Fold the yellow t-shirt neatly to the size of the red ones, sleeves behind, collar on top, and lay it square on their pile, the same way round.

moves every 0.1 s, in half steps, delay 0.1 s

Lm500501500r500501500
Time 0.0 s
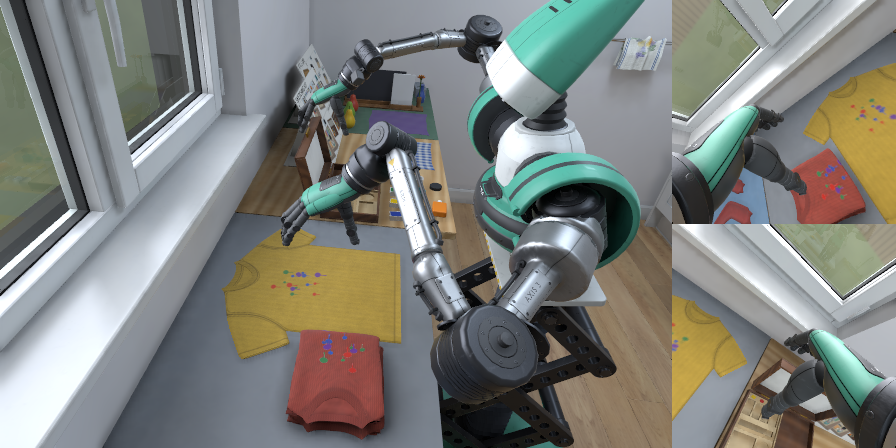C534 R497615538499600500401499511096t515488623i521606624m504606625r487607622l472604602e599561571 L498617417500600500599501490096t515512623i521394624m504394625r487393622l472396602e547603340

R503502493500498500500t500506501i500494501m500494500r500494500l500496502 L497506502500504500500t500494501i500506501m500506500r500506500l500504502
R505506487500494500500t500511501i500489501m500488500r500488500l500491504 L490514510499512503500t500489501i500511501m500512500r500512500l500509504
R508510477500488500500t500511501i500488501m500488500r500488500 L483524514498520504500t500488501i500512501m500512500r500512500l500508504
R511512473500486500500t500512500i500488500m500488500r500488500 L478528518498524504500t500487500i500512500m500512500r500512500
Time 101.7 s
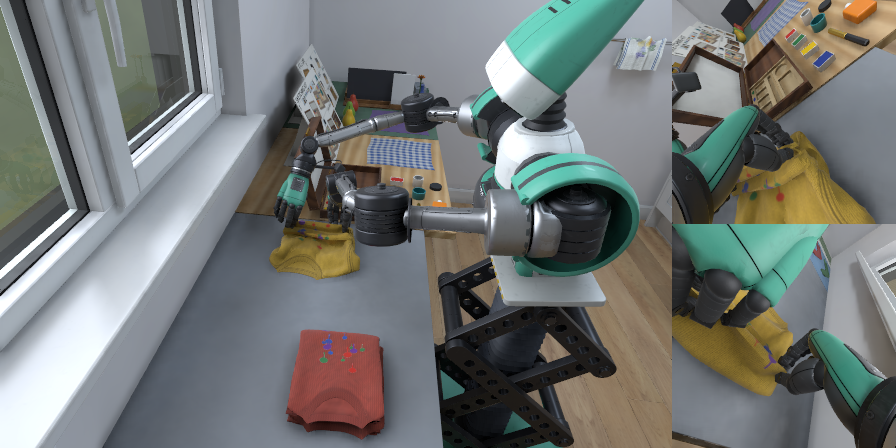C534 R475679522474597503489500401001t513537625i521552626m507553628r487547622l472549609e564610563 L513680518497600500489499401000t514463624i521448626m505448626r487452622l472451610e524605416

hold
R500500500
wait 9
Rt506533484i498481491m498487493r500503500l500502500 Lt504469485i498519491m500509494r500498500l499498500
Rt503513494i500498498m497500497r499511501l498511501 Lt502488494i499502498m499496498r500489501l498490501
Rt502491499i500516500m497514498r499521502l499523501 Lt501511499i500485500m499484499r499478502l498478501
Rt502482500i499521499m498523500r500520500l500524500 Lt501521500i500478499m499479500r500471501l500476500
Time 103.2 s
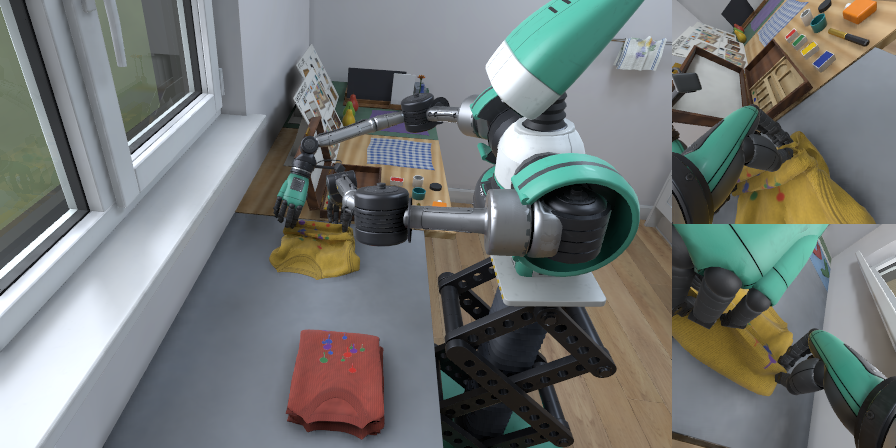C534 R475680522474597503489500401002t513538624i522554626m506555627r487553622l471555610e564610563 L513680518497600500489499401002t514461623i521445626m505445626r487446623l471445610e524604416

Rt502478501i499520499m499519499r501513499 Lt501525501i500478498m500483499r501482499
Rt500486500i499512499m499509499r501508498l502508499 Lt500515501i500487499m500489500r501491498l501492499
Rt500496500i500503500r500506499 Lt500504501i500496500l502495499
Rm500499500r500505500
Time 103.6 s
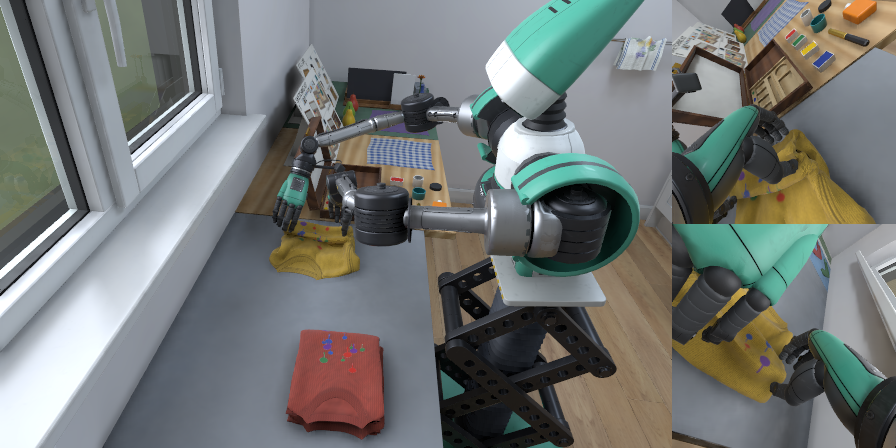C534 R475680522474597503489500401042t515518624i521576625m504575625r487571621l472576610e564610563 L513680518497600500489500401046t515484624i521423625m504425625r487424622l471424610e524604416

hold
Lt500499500i500501500l500499500
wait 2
R500496500500498500500 L500496500500498500500
R500490500 L500488500500492500500e498494494
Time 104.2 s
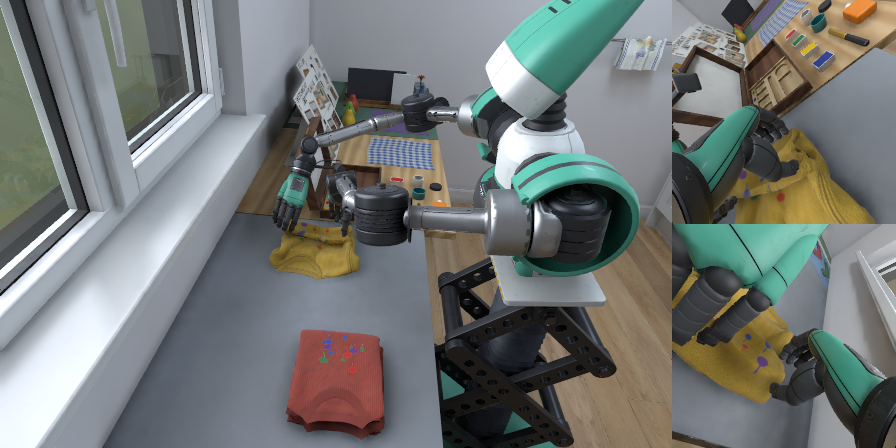C534 R475679522474597503489500401041t515519624i521574625m504574625r487575622l473577609e564610563 L513680518497600500490500401044t515483625i521424625m504424625r487423622l472421609e524604416

R501482497500496500500 L501482497500488500500e496492488
R501478497500496500500 L501480494503486501500e495490486
R498476494500496500500 L500478493501484502500e494482485
R497476492500496500500 L500476493500482500500e494474487
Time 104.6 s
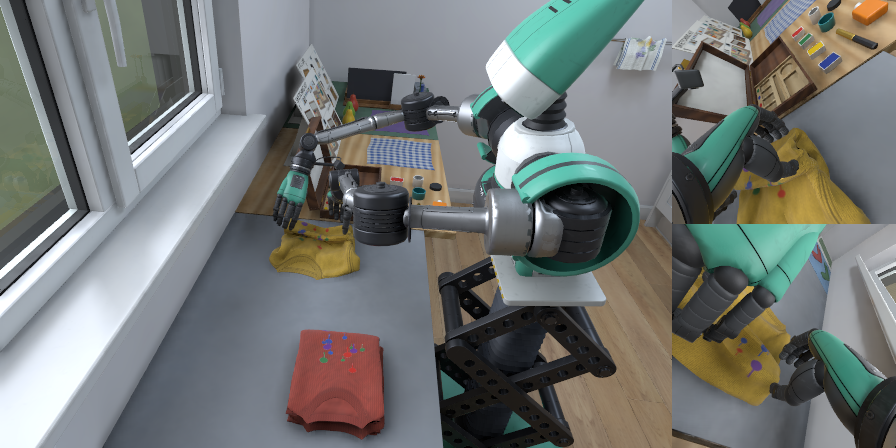C534 R474675522474596502492500400041t515519624i521574625m504574625r487575622l473577609e564609563 L513676517496600501499501400044t515483625i521424625m504424625r487423622l472421609e523602413

R500478490500494500500 L499476488500482500500
R499476488500494500500 L498476487501480502500
R498476487500492500500 L499478484501478502500
R497478482500492500500 L499478481502476499500
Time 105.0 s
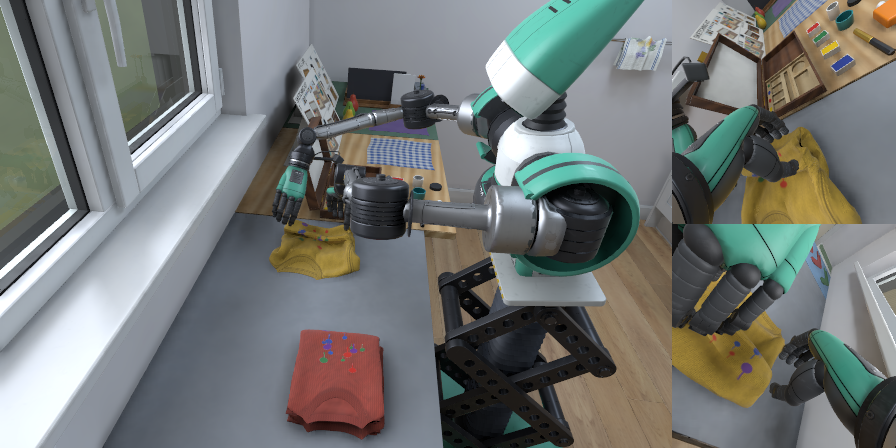C534 R474672520474597501495500400041t515519624i521574625m504574625r487575622l473577609e563608562 L513672515496600500512501401044t515483625i521424625m504424625r487423622l472421609e522596410

R496482481500490500500 L497480478502474499500
R497486478499488498500 L498484477499472498500
R496488473499486498500 L497488471499468498500
R494488467499486498500 L496490466501464497500e497484475
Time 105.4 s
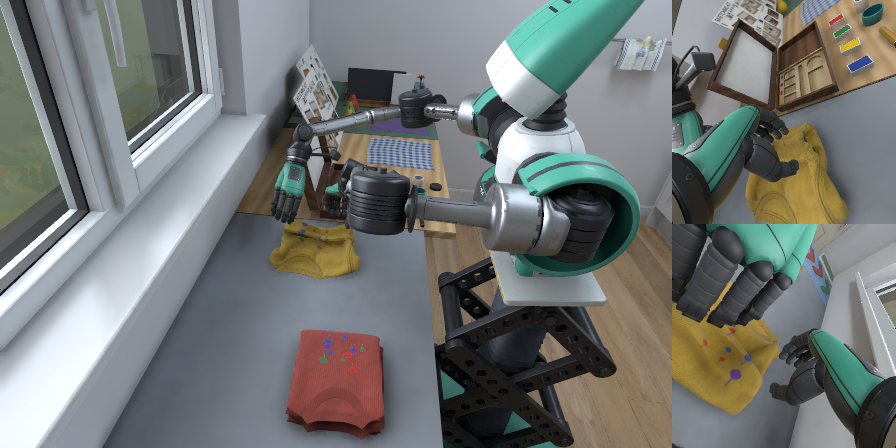C534 R474668516474597499503500400041t515519624i521574625m504574625r487575622l473577609e560607560 L512668510497600500530501405044t515483625i521424625m504424625r487423622l472421609e521592406

R494488460500484500500 L493490459501462497500
R494488456502482499500 L491488452501462497500
R494492453502480499500 L492492450501460497500
R491492452499480498500 L491494448501458497500
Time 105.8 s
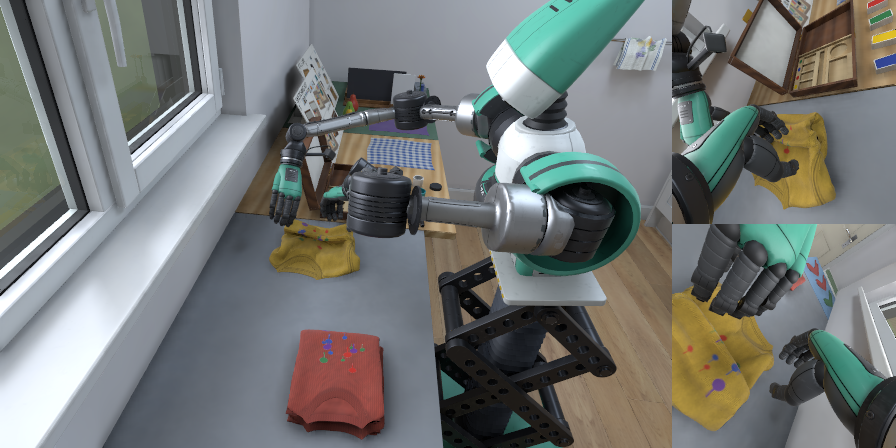C534 R472666507475597496515500401041t515519624i521574625m504574625r487575622l473577609e554607555 L511666502498600501554502416044t515483625i521424625m504424625r487423622l472421609e521590399

R491494455499480498500 L493496451498460497500
R494496460500482500500 L492496457499460498500e499496481
R495500465500484500500 L494500460499462498500e500496486
R496506469500484500500 L494504463499464498500e500502490
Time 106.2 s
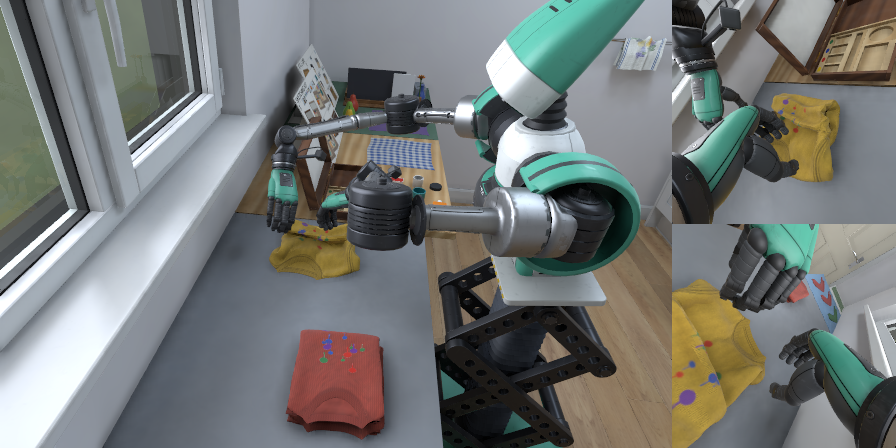C534 R471665498477597493530500404041t515519624i521574625m504574625r487575622l473577609e549608548 L509665491500600501578501438044t515483625i521424625m504423625r487423622l472421609e520590394

R496506469500484500500 L496508466499466498500e500506493
R497512471500486500500 L496512469498468501500
R496514473500488500500e483500473 L494514470498470501500
R496514476500488500500 L495514472500472500500
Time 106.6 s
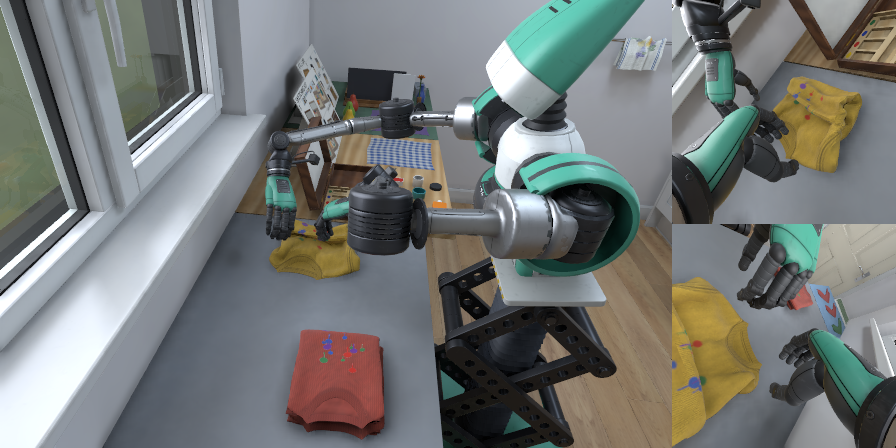C534 R470667492478597490538499408041t515519624i521574625m504574625r487575622l473577609e545609542 L508667485500600500589500455044t515483625i521424625m504423625r487423622l472421609e520592393

R498512480500490500500 L497516475500474500500
R499516481500490500500 L498516477498476501500
R497514485500492500500 L496514481498478501500
R497514485500492500500 L497514482500480500500
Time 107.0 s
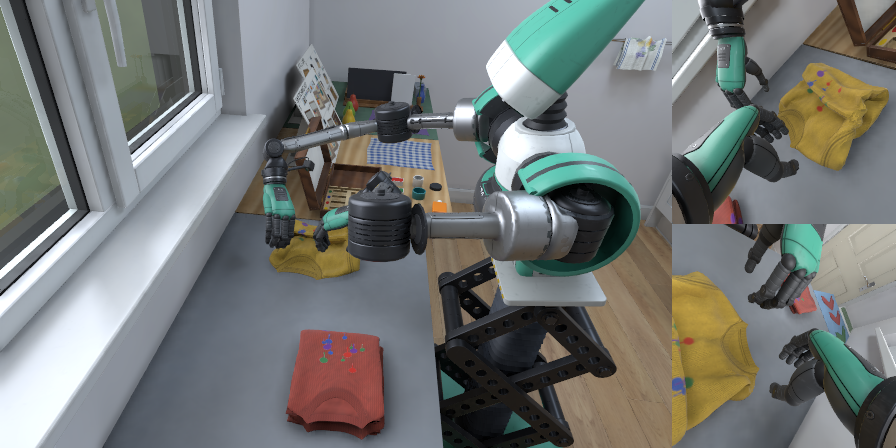C534 R469670488479597489545500411041t515519624i521574625m504574625r487575622l473577609e542610537 L507670480500600500596500472044t515483625i521424625m504423625r487423622l472421609e520595392

R498510490500494500500 L499512488500484500500
hold
R502500499
L500498500
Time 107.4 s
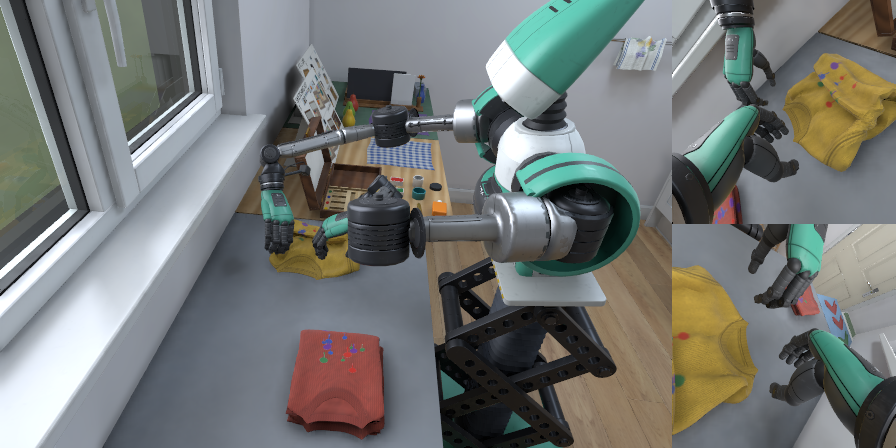C534 R469672486479597488548499412041t515519624i521574625m504574625r487575622l473577609e541610534 L507672478500600500598501481044t515483625i521424625m504423625r487423622l472421609e521596393

hold
hold
R501508502501496502500t500503500i500497500m500497500r500497500l500499500 L499508506499496498500t500498500i500502500m500502500r500502500l500502500
R501518504499494503500t500505500i500495500m500495500r500495500l500496500 L498518511499490498500t500495500
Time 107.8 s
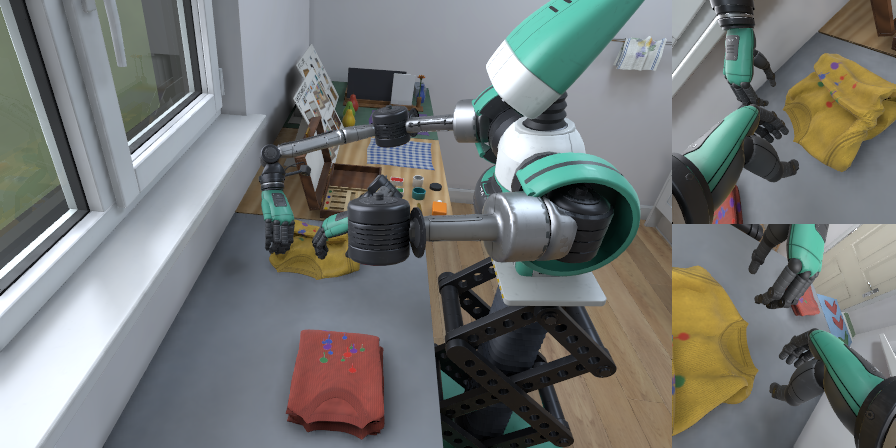C534 R469673486479597488549500413040t515519624i521574625m504574625r487574622l473576609e541611534 L507672478500600500598500482043t515482625i521424625m504424625r487423622l472421609e521597393

R502526506499492503500t500505500i500495500r500495500 L500526517500484500500t500498500e501518533
R503528508498490504500i500498500m500499500l500496500 L500530517500480500500e502520538
R503530508498488504500t500511498i500495499m500497499 L500532514500480500500e503522537
R502532506498490504500t500501500i500499500m500499500 L500532510500482500500
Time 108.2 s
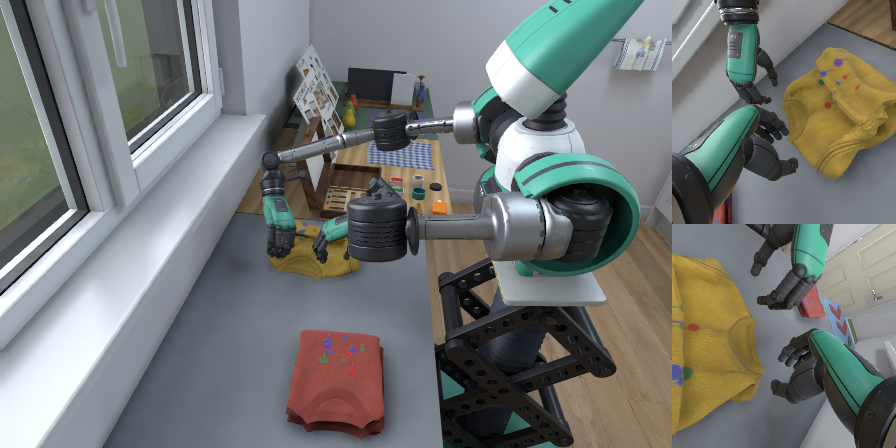C534 R469678488477596485555500416029t515526624i521569625m504570625r487570622l473572609e541613533 L507679481501600500600499494040t515480625i521426625m504425625r487425622l472423609e521601400

R501530502499492503500t500507498i500495499m500497499 L499528506500486500500
R503528501498494501500t500496501i500502500m500501500 L499528503500490500500
R501524502498496501500 L501526502
R501524502498496501500i500503501 L503524501500498500500
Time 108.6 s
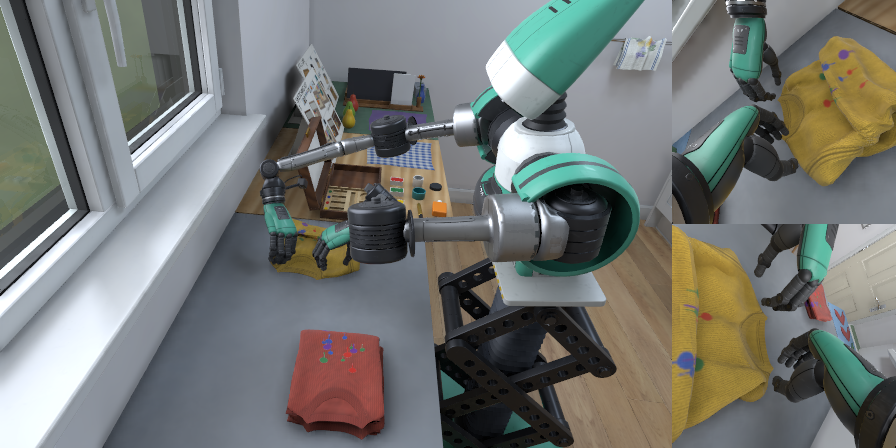C534 R469685488477596483559500419027t515526624i521568625m504569625r487569622l473571609e541616529 L507685482501600500600499502040t515480625i521426625m504425625r487425622l472423609e522605404

R500520500 L500518500500498500500
R500514500501498502500 L500514500
hold
R500502500
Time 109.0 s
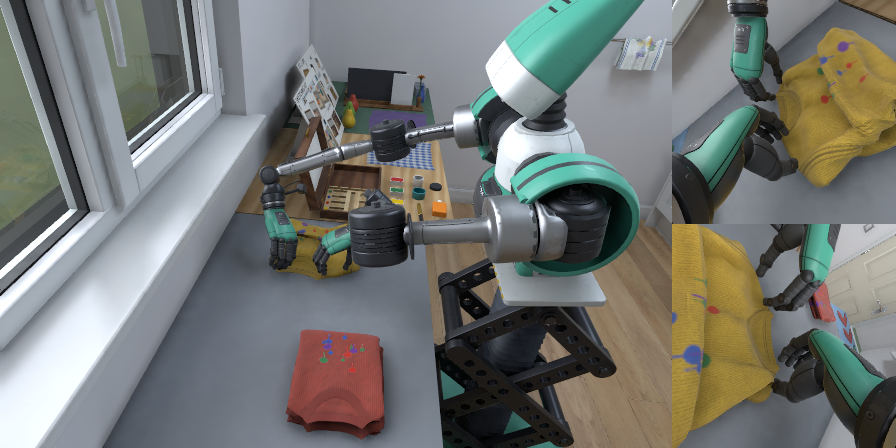C534 R469688488476596483560501420029t515525624i521569626m504569625r487569622l473571609e541617527 L507688482501600500600499503040t515480625i521426625m504425625r487425622l472423609e522607404

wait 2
L500500500
R500502500 L500502500
R500504500 L500504500
R499506498 L500506500
